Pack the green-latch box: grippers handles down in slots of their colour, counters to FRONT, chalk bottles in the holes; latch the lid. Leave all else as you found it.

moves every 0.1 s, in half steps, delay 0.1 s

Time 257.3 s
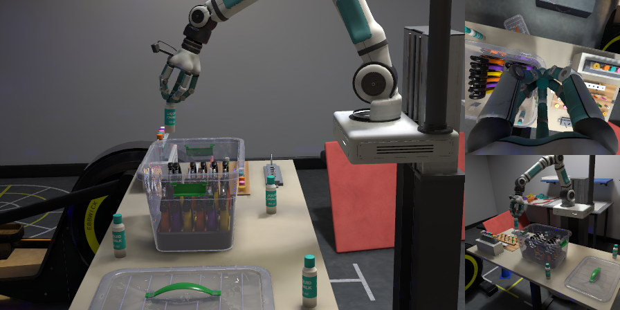C515 R444590757457590494560534573019t500483646i516495647m510514646r489515646l484495647e562495736

B499541499
B499551499
B499557499
B499559498
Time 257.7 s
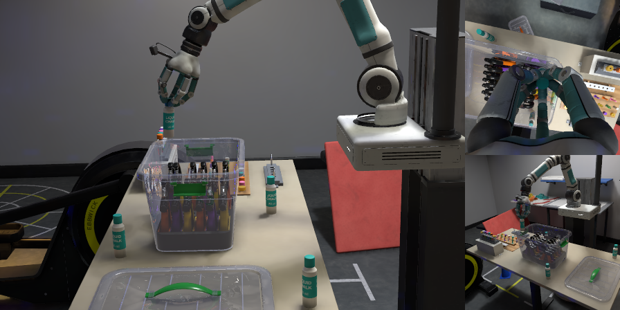C515 R445590734457590494560533573019t500483646i516495647m510514646r489515646l484495647e563495716

B499556498
Ri485504492r508487492l517505490 B499549499
B499539499
B500527499
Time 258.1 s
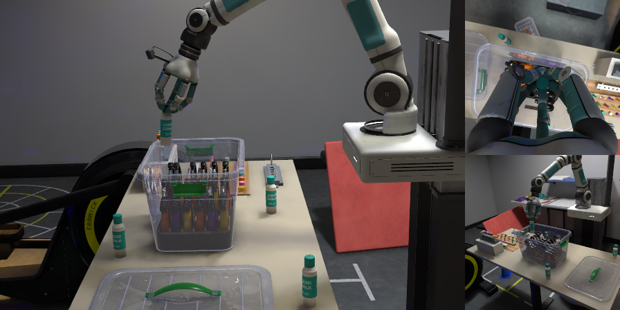C515 R446590715457590495560533572019t500483646i516495647m510514646r489515646l484495647e563495695

B500513499
hold
hold
hold
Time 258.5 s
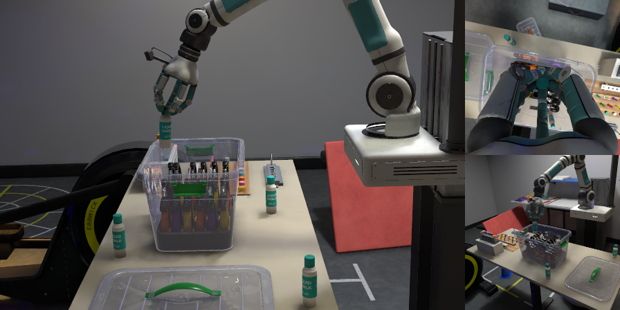C515 R446590715457590494561533572019t500483646i516495647m510514646r489515646l484495647e563495692

hold
hold
hold
hold
